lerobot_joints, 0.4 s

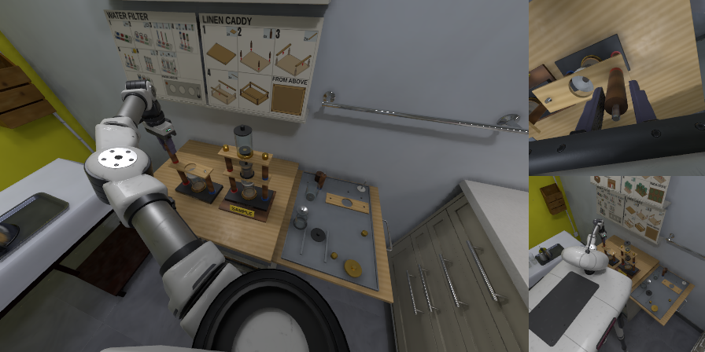R joints -58 103 103 41 72 91 -135, 786 428 228, 0 0 -100, 45 89 0, 34. Torso joints 682. Base. Head 4 47. Camera 249 6 673, 68 5 -73, 7 -100 0
{"j1.pos": -58.3, "j2.pos": 102.7, "j3.pos": 103.4, "j4.pos": 41.3, "j5.pos": 71.8, "j6.pos": 90.8, "j7.pos": -134.7, "grip.pos": 31, "t1.pos": 682.0, "forward.pos": 0.0, "left.pos": 0.0, "turn_left.pos": 0.0, "pan.pos": 4.0, "tilt.pos": 47.0}

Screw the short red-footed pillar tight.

{"j1.pos": -58.1, "j2.pos": 103.2, "j3.pos": 104.6, "j4.pos": 41.2, "j5.pos": 70.7, "j6.pos": 90.5, "j7.pos": -158.1, "grip.pos": 26, "t1.pos": 682.0, "forward.pos": -0.1, "left.pos": 0.0, "turn_left.pos": 0.0, "pan.pos": 4.0, "tilt.pos": 46.9}
